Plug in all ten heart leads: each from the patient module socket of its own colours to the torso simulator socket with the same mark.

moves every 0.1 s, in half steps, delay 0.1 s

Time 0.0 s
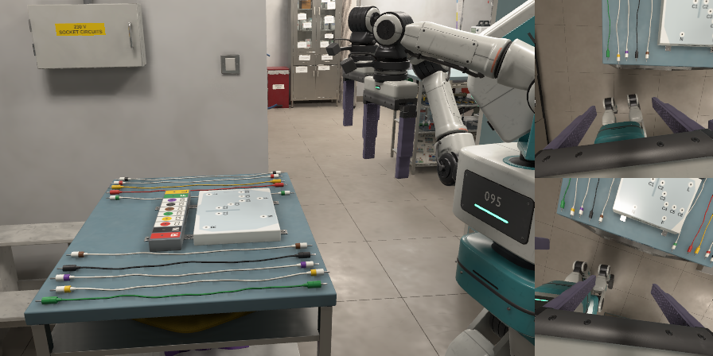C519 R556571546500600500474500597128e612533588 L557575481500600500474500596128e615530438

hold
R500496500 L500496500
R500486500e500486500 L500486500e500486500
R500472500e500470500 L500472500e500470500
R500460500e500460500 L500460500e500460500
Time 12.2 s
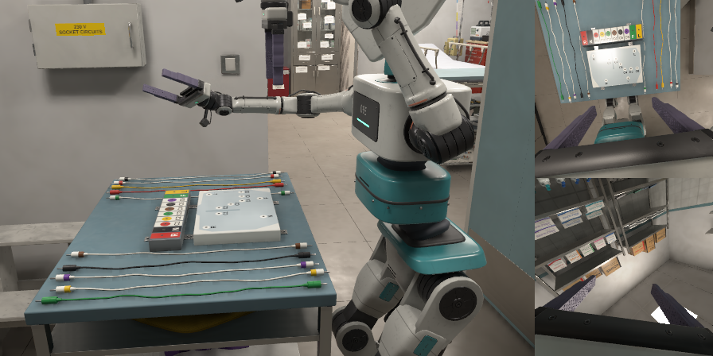C519 R400554626418468452557452433128e530577671 L503540558500600500488500599128e554495507

R408618388514512452500e428484440
R429610388521512455500e435478437
R450600395529510460500e443468438
R466590408534508465500e449458439
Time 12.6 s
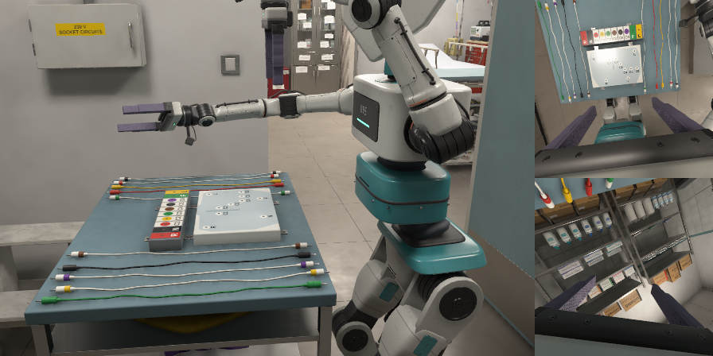C519 R383578600410504457535447423128e515572656 L503540557500600500488500599128e554495507

R478576424536508467500e453456438
R489560440537508471500e461454441
R497548455538508476500e470452447
R500534472536510479500e476454448
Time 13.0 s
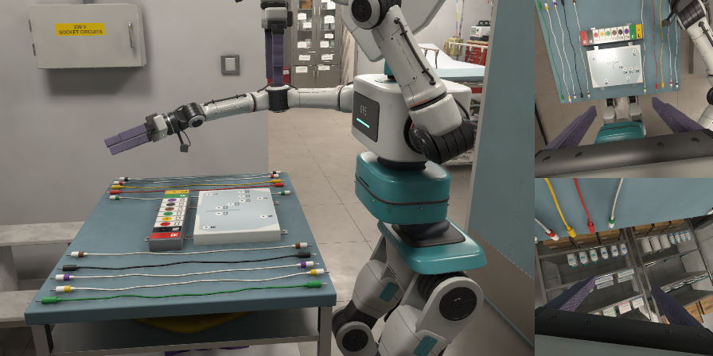C519 R380593586411534468519465408128e506563643 L503540557500600500488500599128e554495507

R503522482533510483500e479456450
R503512492532508487500e485460455
R504504499528508490500e490466462
R505498505524508492500
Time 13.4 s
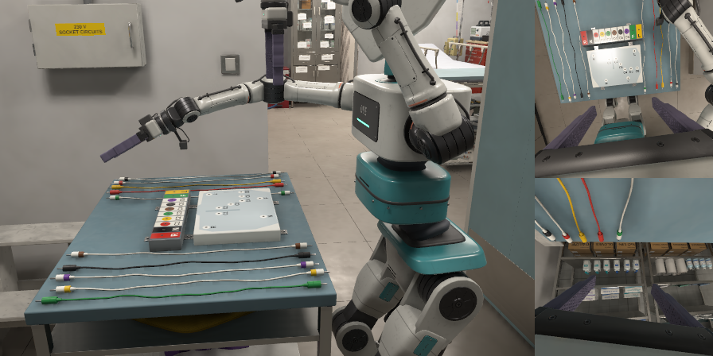C519 R381596584414548485510486401128e502554633 L503540557500600500488500599128e554496507

R505496505521508493500e496472471
R503494505517506497500
R501494504510504498500
R501498504507502497500
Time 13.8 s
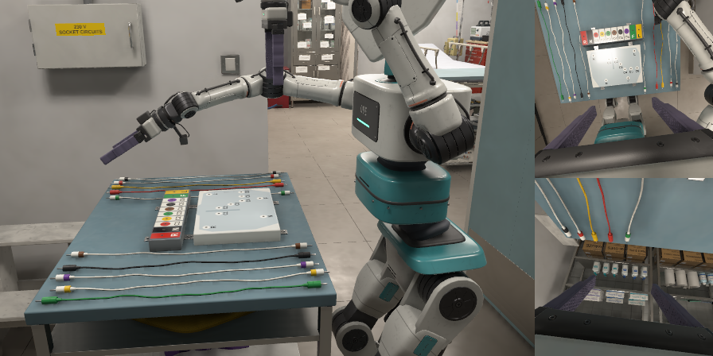C519 R381595585415553495505499400128e502550629 L503540557500600500488500599128e554495507

R502500502
hold
R500500500
hold
R500502500500500500460 L498500500500500500460
R500516500500500500460 L485508492500496500460e483508491
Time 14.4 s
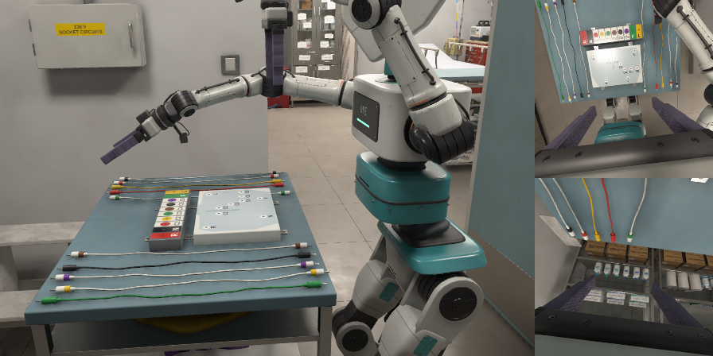C519 R382595585415553496505500400128e502550628 L503540558500600500488500599128e554496507

R500536500500502500460e497510495 L467520481500488498460e465516480
R498560498e495520491 L440534466499468504460e462518472
R496576497500500502460 L420544455500450512460
R498586500500500502460 L415548450503436521460e486504459
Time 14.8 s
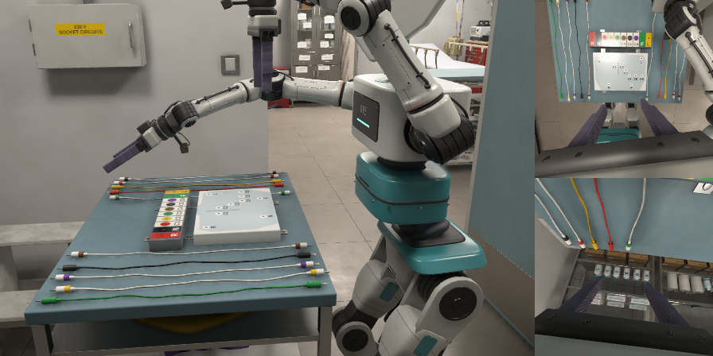C519 R381607585415553496504500400080e501555627 L491547551496600500465499594057e546499502

R500582502500500500460 L411548448506426529465e492500448
R500564500500500500463 L409550447511424532500e496500449
R500546500 L409550447515424533500e494502450
R500526500 L407550447519426533500e486510449
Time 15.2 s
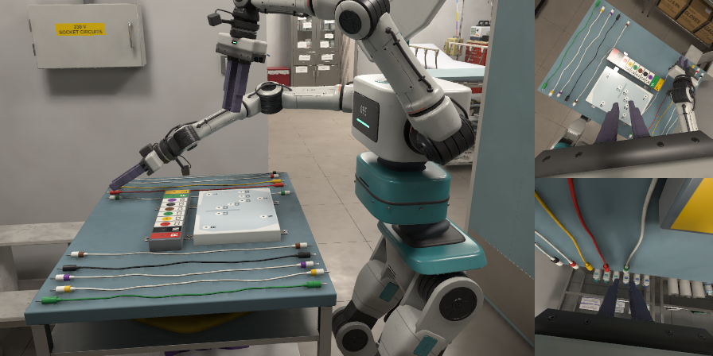C519 R381622585415553496504500400022e500563625 L471559539475597498422481559022e544500491

L405552447525426532500e480518448
L405552447532428531500e479520456
L403550446534430530500e473528455
L403552446538430528500e463544450
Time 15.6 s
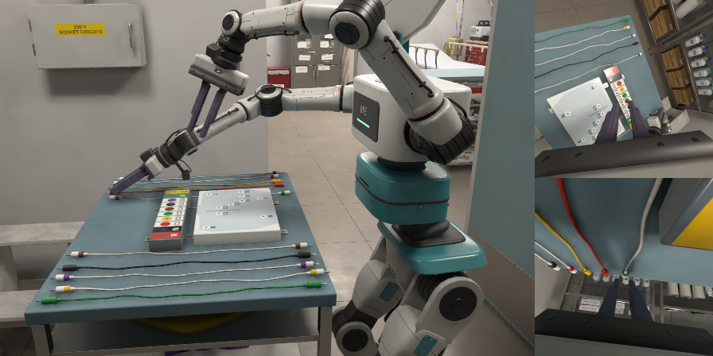C519 R381622585415553496504500400022e500564624 L449570527454589499411454504022e539505481

L403554446542432527500e461552451
L401552446546434527500e464554456
L401552446550436528500e462564456
L401552444553440526500e462572460
